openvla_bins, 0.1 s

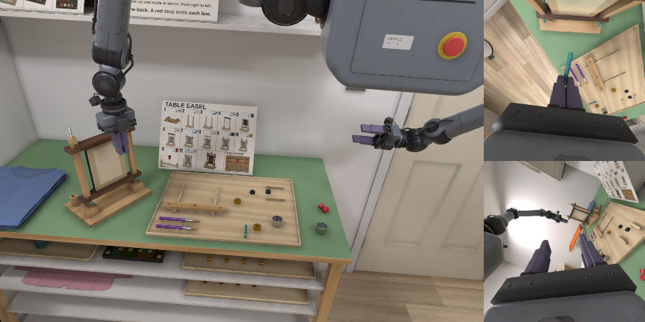R 417 -96 1126, -99 -11 -10, -14 47 87, 56. L -361 -36 961, -4 85 52, 70 -35 62, 7. Base. Camera 1593, 5 -85 -52

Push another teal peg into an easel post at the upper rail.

128 128 128 128 128 128 152 112 131 122 128 123 124 0 128 128 128
